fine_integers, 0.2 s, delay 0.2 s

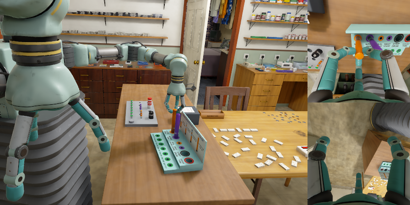R 379 -359 381, 0 0 -100, 0 100 0, 142, tips 0 -82 147, 71 41 147, -71 41 147. L 541 367 159, 1 -4 -100, 79 -62 3, 20, tips 0 19 146, 14 -8 145, -16 -9 146. Base. Camera 579 -617 592, -14 92 -37, 98 17 4
37917,-35887,38068,-22,-31411,-22,14210,0,-8182,14668,7070,4080,14674,-7069,4080,14675,54138,36699,15878,27903,13535,-50,2000,0,1890,14567,1422,-847,14511,-1612,-915,14555,0,0,0

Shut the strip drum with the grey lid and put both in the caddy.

37897,-35863,38080,-23,-31416,-9,14210,0,-8180,14669,7068,4079,14675,-7068,4079,14675,53875,36821,18987,27910,13536,-46,3371,0,2827,14669,2295,-1388,14613,-2358,-1362,14606,-2,-8,-1
